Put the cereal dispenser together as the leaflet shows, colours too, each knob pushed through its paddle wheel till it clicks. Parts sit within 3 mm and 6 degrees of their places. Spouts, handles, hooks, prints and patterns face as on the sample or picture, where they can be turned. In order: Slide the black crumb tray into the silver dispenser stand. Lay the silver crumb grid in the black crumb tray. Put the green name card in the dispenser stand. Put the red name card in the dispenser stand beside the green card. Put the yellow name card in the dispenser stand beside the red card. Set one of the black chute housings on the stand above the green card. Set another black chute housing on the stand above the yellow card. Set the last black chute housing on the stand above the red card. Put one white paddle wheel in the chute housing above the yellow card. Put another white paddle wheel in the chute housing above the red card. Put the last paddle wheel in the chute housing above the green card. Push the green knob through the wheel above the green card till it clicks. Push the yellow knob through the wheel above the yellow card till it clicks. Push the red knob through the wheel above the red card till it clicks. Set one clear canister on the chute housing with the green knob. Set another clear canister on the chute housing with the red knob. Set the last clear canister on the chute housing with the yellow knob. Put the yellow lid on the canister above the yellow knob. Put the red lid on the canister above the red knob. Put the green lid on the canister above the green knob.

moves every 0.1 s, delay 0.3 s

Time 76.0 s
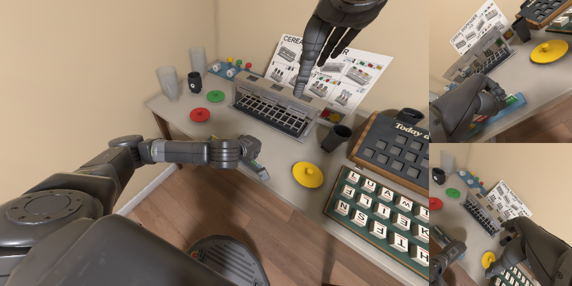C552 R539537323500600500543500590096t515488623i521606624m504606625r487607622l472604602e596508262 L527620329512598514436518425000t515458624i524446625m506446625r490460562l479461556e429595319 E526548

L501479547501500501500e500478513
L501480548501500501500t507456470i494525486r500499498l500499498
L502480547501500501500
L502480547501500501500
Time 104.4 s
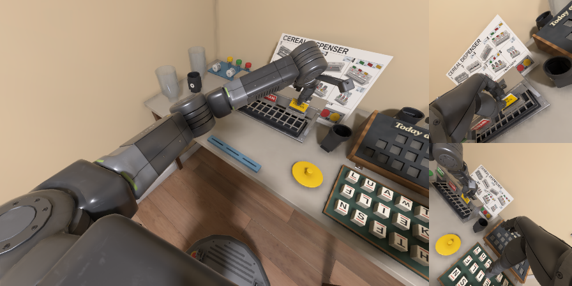C552 R600557294505598517535482592096t515488623i521606624m504606625r487607622l472604602e630539200 L573591370502599513432511428000t515459623i523446625m506447624r490457556l478458551e481567328 E526548

L499502499499500499500
L499502499498500498500
L498502500497500497500
L497503501497500496500
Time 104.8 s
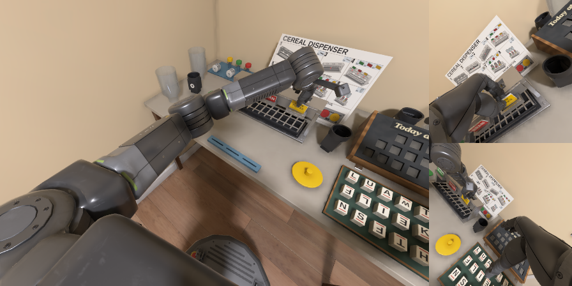C552 R600558294505598517535482592096t515488623i521606624m504606625r487607622l472604602e630539200 L573593370504599514431513429000t515459623i523446625m506447624r490457556l478458551e480568328 E526548

L497503501498500497500
L498502500499500498500
hold
hold
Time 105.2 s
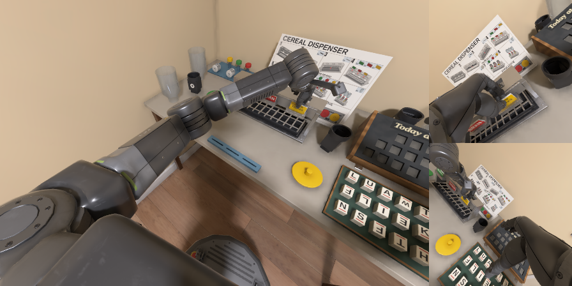C552 R600557294505598517535482592096t515488623i521606624m504606625r487607622l472604602e630539200 L573594370508599510431513428000t515459623i523446625m506448624r490457556l478458551e478570328 E526548

L499501500t503467483i497518491m499518489
L499502500t501488496i499506498m500507497
Lt500501500i501500500m500499500
Li502499500m500498500
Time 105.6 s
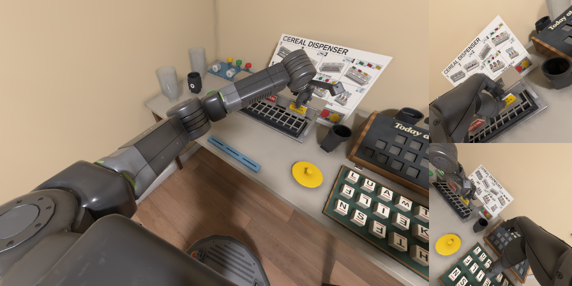C552 R600557294505598517535482592096t515488623i521606624m504606625r487607622l472604602e630539201 L573594370509599510432513428000t515459623i522446625m506448624r490457556l478458551e478570328 E526548

L499501500t500500499i500498500m500497500
L498498500t500500499i500497500m500496500
L498493499t500504499i500494500m500492501r500501501l500501501
L498487498t500505500i501495500m500490502r500503503
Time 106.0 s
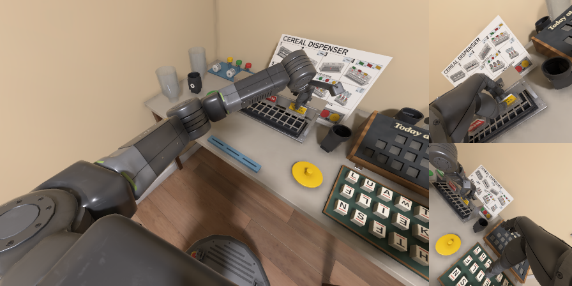C552 R600557294505598517535482592096t515488623i521606624m504606625r487607622l472604602e630539201 L573594370509599510431513428002t515463624i523445625m506447624r490457556l478458551e478570328 E526548

L496480495t500505501r500502506l501502505
L493475493m500498501l501501503
L492477493r500500503l501501506
L494484495r500500502
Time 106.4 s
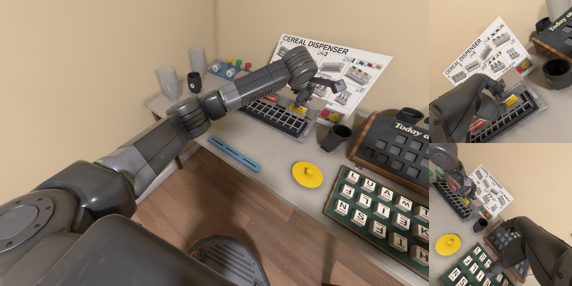C552 R600558294505598517534483592096t515488623i521606624m504606625r487607622l472604602e630539200 L573590369509599510431513428014t515467624i523439625m506438625r490460559l478460553e478568328 E526548

L497493497i500499500r500500502l500501504
Lr500500502
L499499499r500500502
Lr500500502
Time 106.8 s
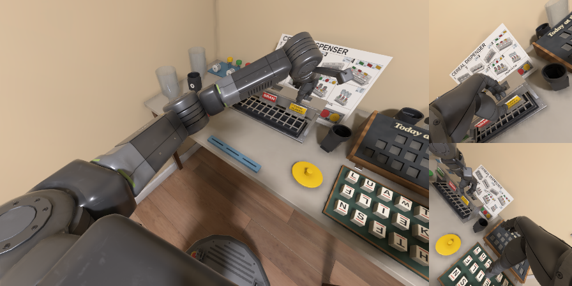C552 R600557294505598517534482592096t515488623i521606624m504606625r487607622l472604602e630539200 L571584367509599510432513428015t515469624i523439625m506438626r490460563l479461558e477566330 E526548

hold
B503500502
B512500509
B524500518
B537500527
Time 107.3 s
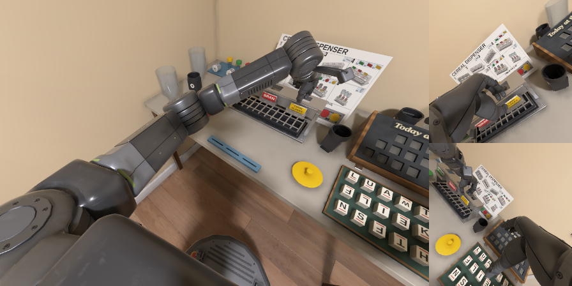C552 R600557294505598517535482592096t515488623i521606624m504606625r487607622l472604602e630539200 L571584367509599510432513428015t515469624i523438625m506438626r490460566l478461560e477566330 E526548

B546500533
B552501538
L499499501 B555501541
B554501540
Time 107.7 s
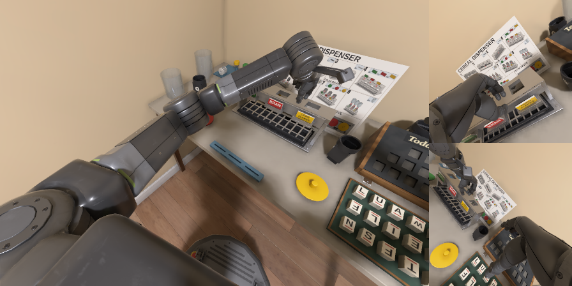C552 R600557295505598517535482592096t515488623i521606624m504606625r487607622l472604602e631539202 L571584368509599510432513428015t515469624i523438625m506438626r490460566l478461560e477566330 E526548

B551501538
B543501532
B534501525
B522500516
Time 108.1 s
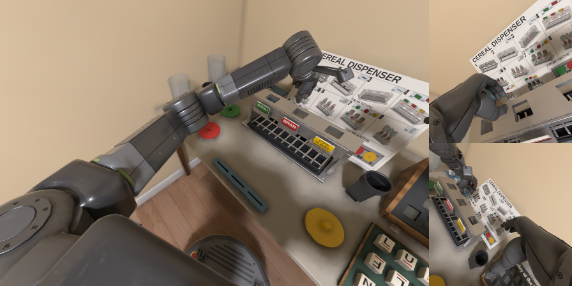C552 R599558294505599516534483592096t515488623i521606624m504606625r487607622l472604602e630539200 L570584367509599509431513428015t515469624i523438625m506438626r490460566l478461560e476566329 E526548

B510500508
hold
hold
hold
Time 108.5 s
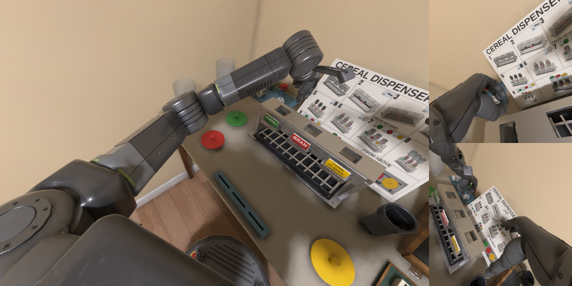C552 R599558293505599516534483592096t515488623i521606624m504606625r487607622l472604602e630538198 L570584366509599509432513428015t515469624i523438625m506438626r490460566l478461560e476566328 E526548

hold
hold
hold
hold
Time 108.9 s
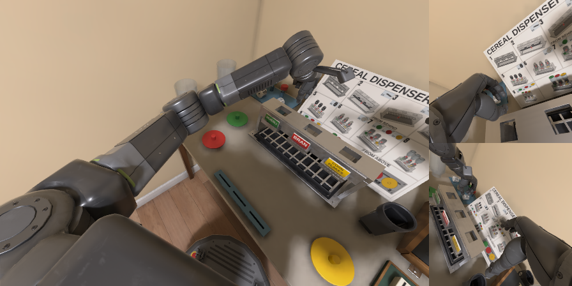C552 R600557294505598517535482592096t515488623i521606624m504606625r487607622l472604602e630539201 L571584367509599510431513428015t515469624i523438625m506438626r490460566l478461560e477566330 E526548

hold
hold
hold
L496499502500499500500t500502500i500497500m501497499
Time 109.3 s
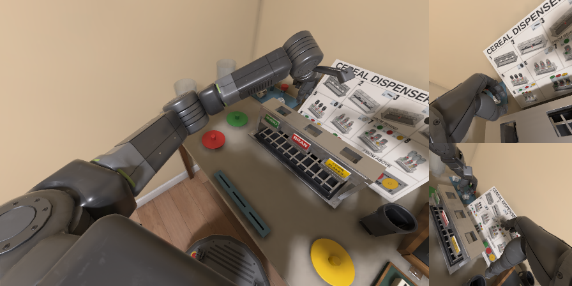C552 R600558294505598517535483592096t515488623i521606624m504606625r487607622l472604602e630539200 L571584367509599510431513428015t515469624i523438625m506438626r490460566l478461560e477566329 E526548

L491499504500498500500t500508500i500492500m501492499
L483499509499497500500t500513500i500487500m500487500
L476499514499495500500t500517500i500484500m500484500
L469499519499493501500t500518500i500483500m500483500
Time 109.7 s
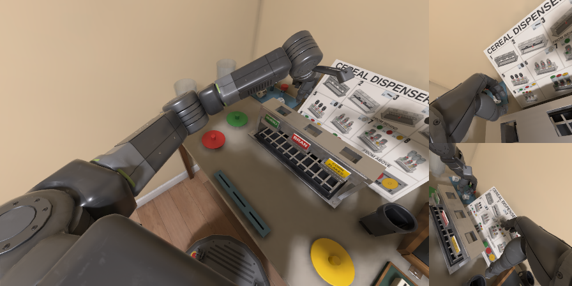C552 R600558294505598517535482592096t515488623i521606624m504606625r487607622l472604602e630539200 L570584368509599510432513428018t515470624i523436625m506436625r490460566l478461560e476566330 E526548

L464500522498492501500t500518500i500483500m500483500
L461500524498492501500t500518500i500483500m500483500
L460500525498492501500i500488500m500488500
L460500525498491501500m500493500
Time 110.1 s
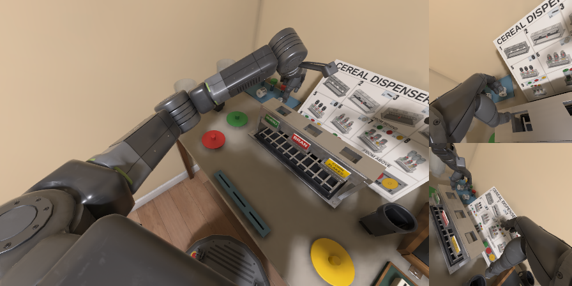C552 R600557294505598517534482592096t515488623i521606624m504606625r487607622l472604602e630539200 L558584375507599509439511422064t515493625i524413625m507414625r490460566l478461560e469567332 E526548

L460501524498491501500e476498504
L461503524498491501500e475498503
L461505524499492501500
L461508525498492501500
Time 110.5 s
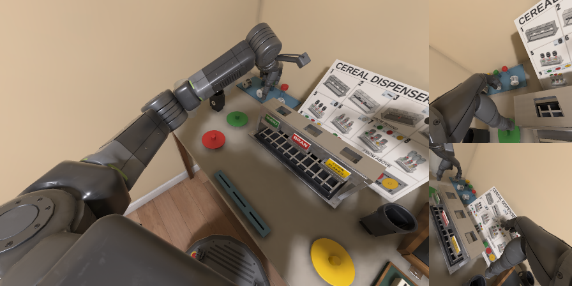C552 R600557294505598517535482592096t515488623i521606624m504606625r487607622l472604602e630539200 L542585385505600506449508415088t515505624i524401625m507401625r490460566l478461560e459568334 E526548

L461509524498492501500
L461512524498491501500
L462513523499491501500
L462514523499492501500
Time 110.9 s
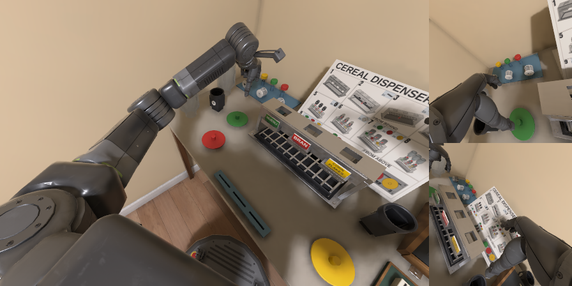C552 R600558294505598517535483592096t515488623i521606624m504606625r487607622l472604602e630539200 L527588395503600504459505409089t515505624i524401625m507401625r490460566l478461560e450568334 E526548

L463514523499492501500
L463515523498492501500
L464514522498492501500
L469512519499493500500
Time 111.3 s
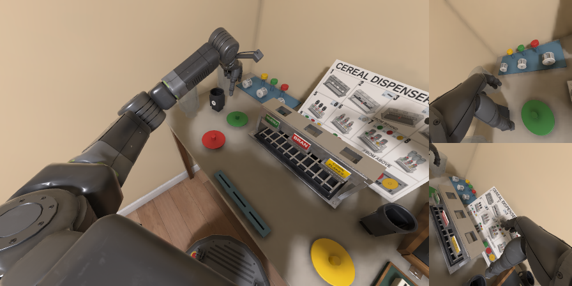C552 R600557294505598517535482592096t515488623i521606624m504606625r487607622l472604602e631539200 L512594404501600502470503405089t515505624i524401625m507401625r490460566l478461560e444570334 E526548

L474510516500494500500
L481507510500496501500
L488503506
L495500502500499500500
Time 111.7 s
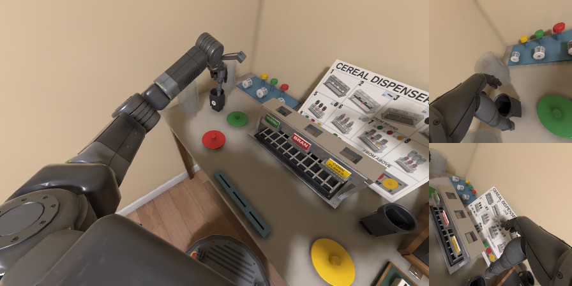C552 R600557294505598517535482592096t515488623i521606624m504606625r487607622l472604602e631539200 L499599412501600500480500402089t515505624i524401625m507401625r490460566l478461560e440571333 E526548

hold
hold
hold
hold
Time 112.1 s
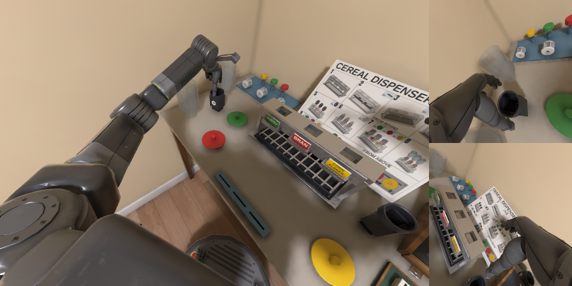C552 R600557294505598517535482592096t515488623i521606624m504606625r487607622l472604602e631539200 L496601414500600500482500402089t515505624i524401625m507401625r490460566l478461560e440571333 E526548

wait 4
L500499499e500496502
hold
hold
L499499500
hold
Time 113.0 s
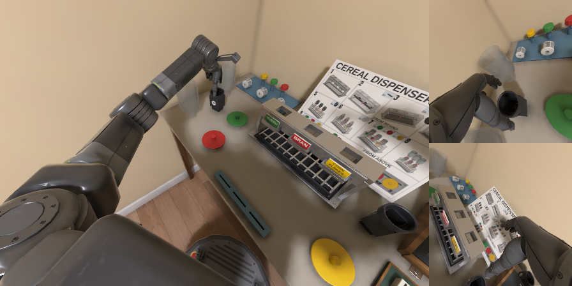C552 R600557294505598517534482592096t515488623i521606624m504606625r487607622l472604602e631539200 L496601414500600500482500402089t515505624i524401625m507401625r490460566l478461560e439570333 E526548

hold
L499502499t500495500i500506500m500505500
L499507499
L499513499t500496500i500505500m500505500
L499517499t500496500i500506500m500505500
L499515499t500496500i500506500m500505500
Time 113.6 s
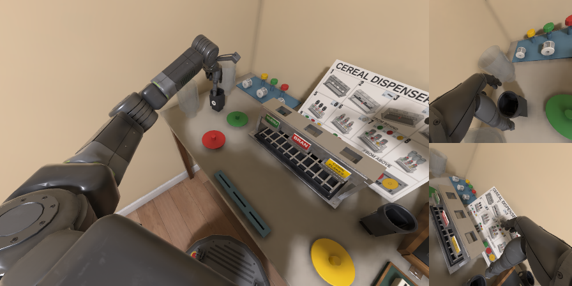C552 R600557294505598517534482592096t515488623i521606624m504606625r487607622l472604602e631539200 L496601414500600500482500402083t515502625i524405625m506404625r490460566l478461560e439570333 E526548

L499511499t500496500i500506500m500505500
L500504499t500496500i500506500m500505500
Lt500496500i500506500m500505500
Lt500499500i500501500m500505500
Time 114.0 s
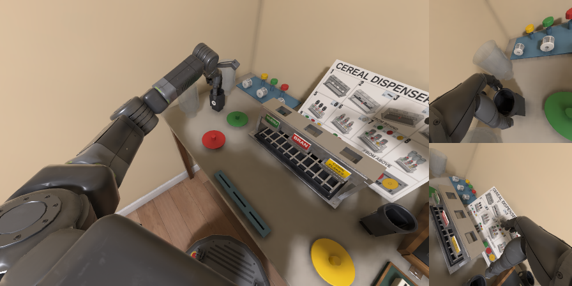C552 R600557294505598517535482592096t515488623i521606624m504606625r487607622l472604602e631539200 L496607414500600500482500402072t515498625i524412625m506409625r490460566l478461560e439573332 E526548

Lt500501500m500505500
Lt500499500m500501500
Lt500485500i500507500m500505499r500500499l500499499
Lt501470497i499514499m500511497r500500497l501500497
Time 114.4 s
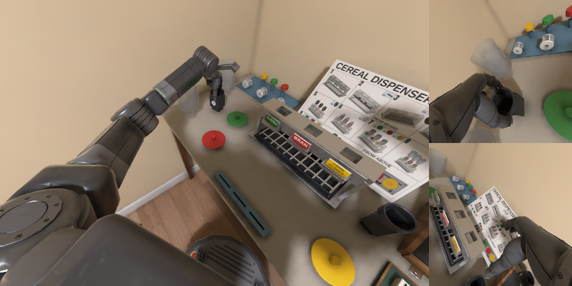C552 R600557294505598517535482592096t515488623i521606624m504606625r487607622l472604602e631539200 L496609414500600500482500402065t515496624i524415625m506416625r490460566l478461560e439573332 E526548

Lt502461494i499519498m499517496l501499497
Lt503463494r500500497
L499496499t503463493i498520497m500519496r500500497l501500498
L499490499r500500497l500500498
L503481496r500500497l500500498
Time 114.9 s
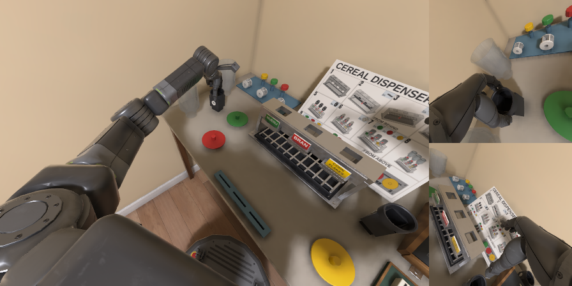C552 R600557294505598517535482592096t515488623i521606624m504606625r487607622l472604602e631539200 L496609414500600500482500402061t515493625i524417625m506417625r490460563l479460557e439573332 E526548

L511471491500501500500
L520465484500502500500t503463493r500499497l500499498
L529463478500504500500
L534463474500504500500
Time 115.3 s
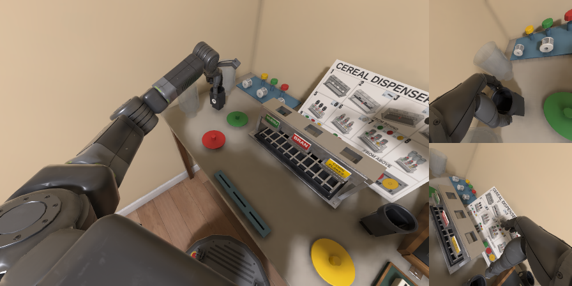C552 R600557294505598517534483592096t515488623i521606624m504606625r487607622l472604602e631539200 L498602412500600500481500402061t515493625i524417625m506417625r490460559l479460554e440571333 E526548

L535464474500504500500r499499499l500499498
L535464474500504500500e520483504
L534464474500504500500
L534463473500504500500r500499499
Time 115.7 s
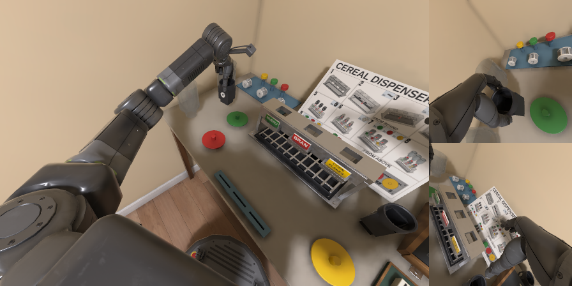C552 R600557294505598517535482592096t515488623i521606624m504606625r487607622l472604602e630539200 L511588403500600500476500403061t515493625i524417625m506417625r490459557l478459552e446567334 E526548

L535464473500504500500
L535464473500504500500
L534465473499504500500
L535468471499504500500
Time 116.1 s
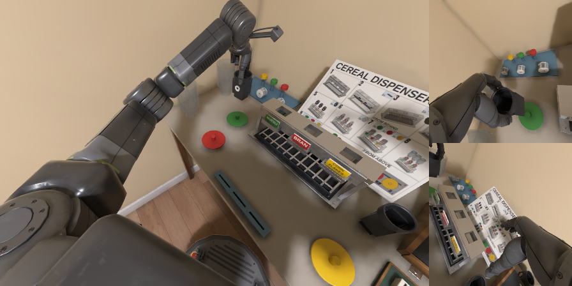C552 R600558294505598517535482592096t515488623i521606624m504606625r487607622l472604602e630539200 L525574393500600500471500404061t515493625i524417625m506417625r490458556l478458551e455559336 E526548

L536474467500505500500
L536486464500505500500e524490494
L536498461500504499500e518491495
L532508462500503499500e515496496
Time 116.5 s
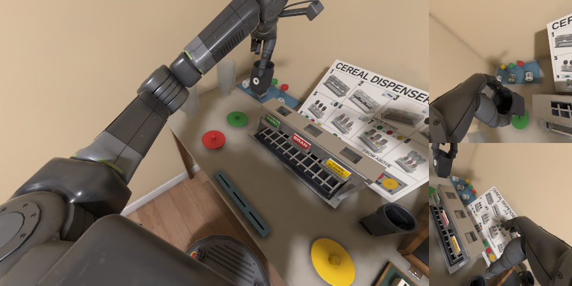C552 R600558294505598517535483592096t515488623i521606624m504606625r487607622l472604602e630539200 L540561381500600500465500406061t515493625i524417625m506417625r490458556l478458551e467552334 E526548

L527513465500503500500
L519515474500503500500
L509514486
L502511495
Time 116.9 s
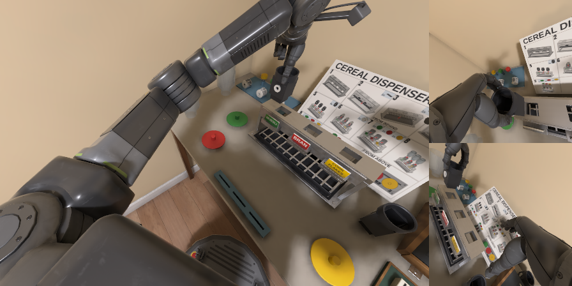C552 R600557294505598517535483592096t515488623i521606624m504606625r487607622l472604602e630539200 L554563366500600500460500408061t515493625i524417625m506417625r490458556l478458551e474550333 E526548

Lt504463493i497520497
hold
hold
hold
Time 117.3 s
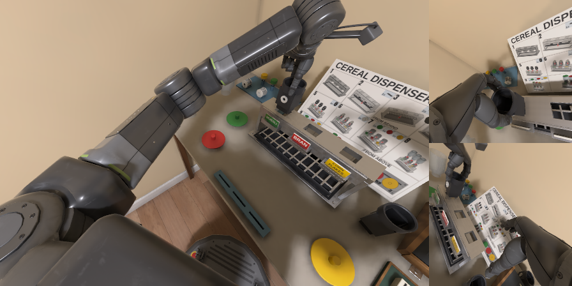C552 R600557294505598517535483592096t515488623i521606624m504606625r487607622l472604602e630539200 L557568363500600500459500409061t515493625i524417625m506417625r490458556l478458551e475554332 E526548

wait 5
L498499500
Lt501462493
hold
hold
L498500500500501500500
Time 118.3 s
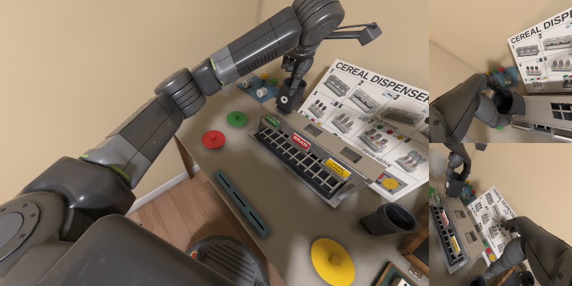C552 R600557294505598517535482592096t515488623i521606624m504606625r487607622l472604602e630539200 L557568363500600500459500409061t516493625i524417625m506417625r490458556l478458551e475554332 E526548

L498502500
L498503500
L498504499
L498504499
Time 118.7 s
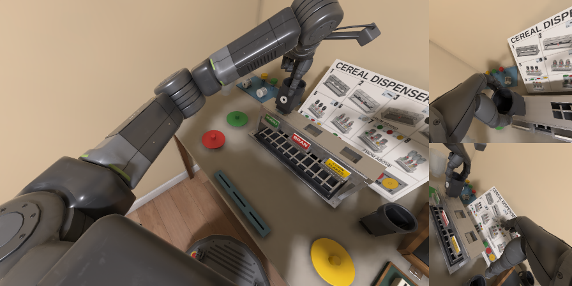C552 R600557294505598517535482592096t515488623i521606624m504606625r487607622l472604602e630539200 L557569363500600500458500409061t516493625i524417625m506417625r490458556l478458551e475554332 E526548

L499505500
L499506500
L499508499
L498508499
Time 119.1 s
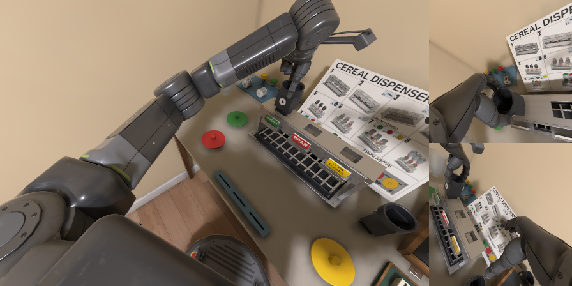C552 R600557294505598517535482592096t515488623i521606624m504606625r487607622l472604602e630539200 L557571363500600500458500409061t516493625i524417625m506417625r490458556l478458551e474555332 E526548

L498508500
hold
hold
hold
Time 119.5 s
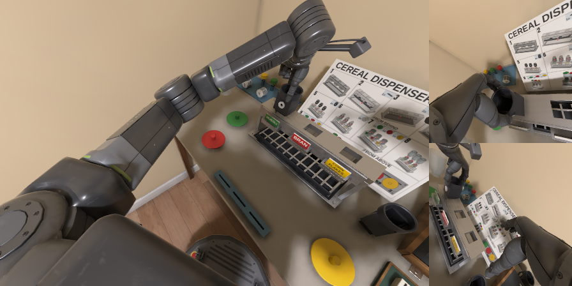C552 R600557294505598517535482592096t515488623i521606624m504606625r487607622l472604602e630539200 L556575363500600500458500409061t516493625i524417625m506417625r490458556l478458551e474558332 E526548

L499500499t500471496i499515498m500514497
Lt500490500i499505500m500505500
Lt500501500i500499500m500499500
Lt500501500i500499500m500499500
Lt500501500i500498500m500498500
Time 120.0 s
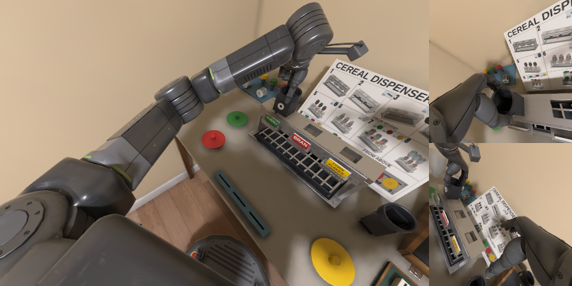C552 R600557294505598517535482592096t515488623i521606624m504606625r487607622l472604602e630539200 L557576363500600500458500409062t515494625i524417625m506417625r490458556l478458551e474558332 E526548

Lt500501500i500498500m500498500
L498495500t500504500i500494500m500494500r500501501l500501501
L498489500t500508500i500490500m500489500r500503503l501502503
L498479499t500509500i500489500m500488500r500502506l501502505
L499470499501501500500
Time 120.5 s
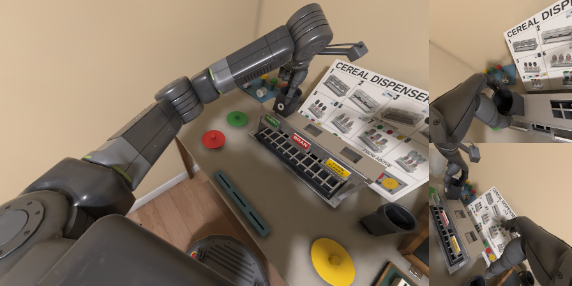C552 R600557294505598517535482592096t515488623i521606624m504606625r487607622l472604602e630539200 L557575363500600500458500409070t515497625i524412625m506413625r490458556l478459551e474558332 E526548

L498461499504503498500t500502500r500500503
L498457498507504496500r500500502l500500502e496479502
L497458498509505495500r500500502
L497462498508505494500r500500502l500500502
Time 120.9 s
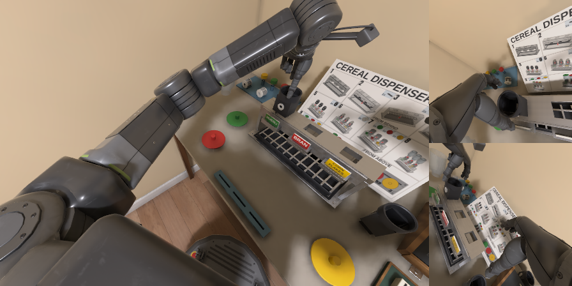C552 R600557294505598517535482592096t515488623i521606624m504606625r487607622l472604602e630539200 L557564363501600502457502410090t515506625i524401625m506401626r490460562l479461556e475552332 E526548

L498473499506504495500r500500502
L498482499504502497500r500500502l500500502
L499492499502501499500
hold
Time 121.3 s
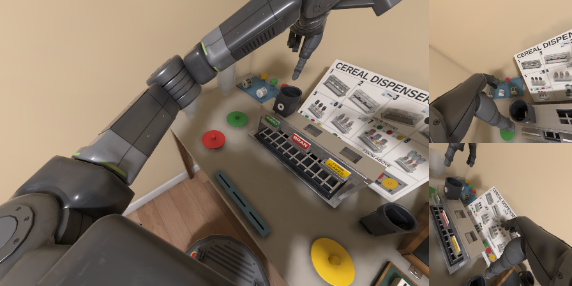C552 R600557294505598517535482592096t515488623i521606624m504606625r487607622l472604602e630539200 L556550363508599513452515414090t515506625i524401625m506401626r490460565l478461558e472546333 E526548

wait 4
R497498499
hold
hold
hold
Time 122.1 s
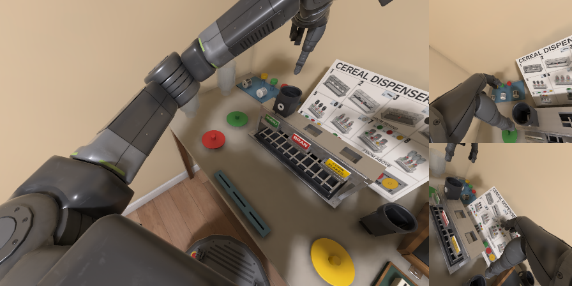C552 R600557294505598517535482592096t515488623i521606624m504606625r487607622l472604602e630539200 L556548363509599514451517415090t515506625i524401625m506401626r490460566l478461559e472546333 E526548

hold
Rr500499500
Ri501500500m501500500r500480501l501492504
Ri502500500m502500500r501448487l503463506
Ri502500500r502438457l507439486
Rr502460447l506448460
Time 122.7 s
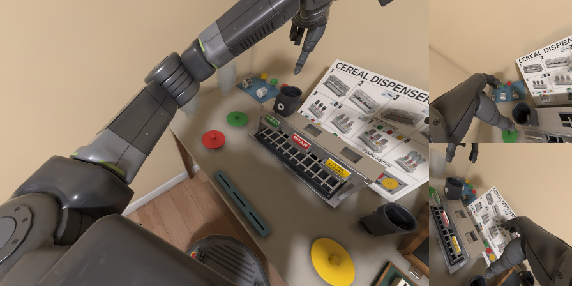C552 R599557294505598517534482592096t515488623i521606624m504606625r487601622l472602603e630539200 L556548363509599514451517414090t515506625i524401625m506401626r490460566l478461559e472546333 E526548

Rl504475456
Rr501499488l500497471
Rr500500498l500500492
Rr500500498l501500498 E498500
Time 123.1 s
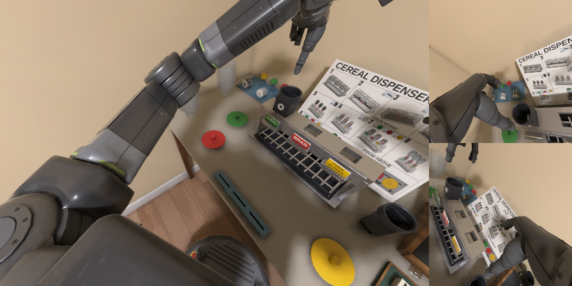C552 R599557294505598517535482592096t515488623i523606624m506606625r490540571l479538571e630539200 L556548363509599514451517415090t515506625i524401625m506401626r490460566l478461559e472546333 E526548

Rr500501497l501500498 E484496
Rr500500498l500500498 E458488
Rr500500498l500500499 E425479
Rr500500499 E394470
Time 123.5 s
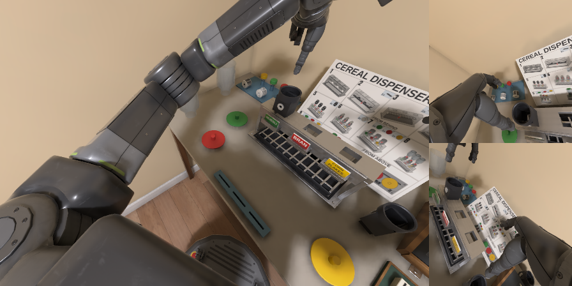C552 R598557295505598517533482593096t515488623i523606624m506606625r490540568l479539561e631539202 L554548364509599515452517414090t515506625i524401625m506401626r490460566l478461559e471546333 E525547

E369463
E356459
E353459
E363461
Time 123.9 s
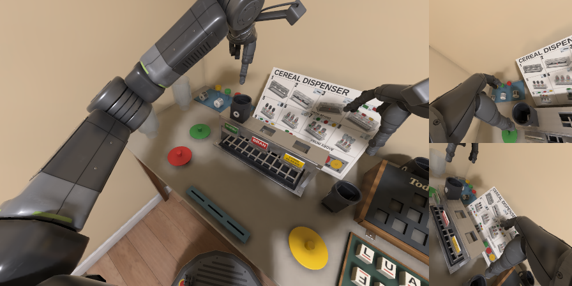C546 R566559327498598517495482598096t515488623i523606624m506606625r490540566l479539560e631541253 L499550373503599517489517402090t515506625i524401625m506401626r490460566l478461559e434548312 E502541

E384467
E415476
E450486
hold
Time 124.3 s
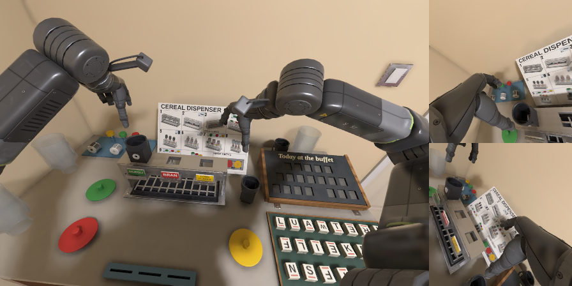C537 R506563345490598514445482582096t515488623i523606624m506606625r490540566l479539560e600544316 L425554351494599516541517410090t515506625i524401625m506401626r490460566l478461559e400551265 E471532

hold
hold
hold
hold
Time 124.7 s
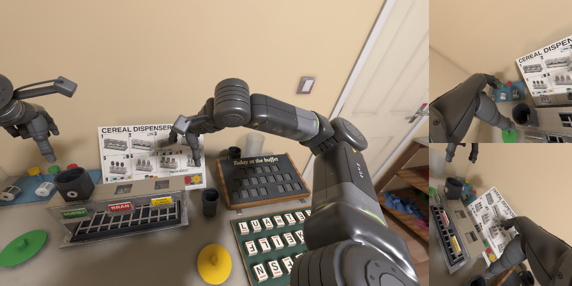C532 R479565343487598511428482567096t515488623i523606624m506606625r490540566l479539560e577546336 L398555330490599514560517422090t515506625i524401625m506401626r490460566l478461559e394553240 E458529

hold
R503501503500502500500t500503501i500494501m500497500
R506504508500504500500t500505501i500493501m500495500
R512509518499507499500m500495500
R518514526498510499500t500504501m500495500
R523519534498513499500t500507502i500497501r500500499l500501499
